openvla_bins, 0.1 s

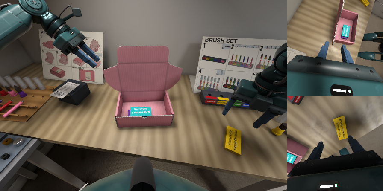R 322 72 385, 0 74 67, 81 39 -43, 79. L -192 -134 452, 62 58 54, 4 66 -75, 40. Base. Head 0 42. Camera 1219, 0 -74 -67

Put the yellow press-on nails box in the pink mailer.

135 138 132 127 125 125 183 128 128 128 128 128 128 92 128 128 128 128 128
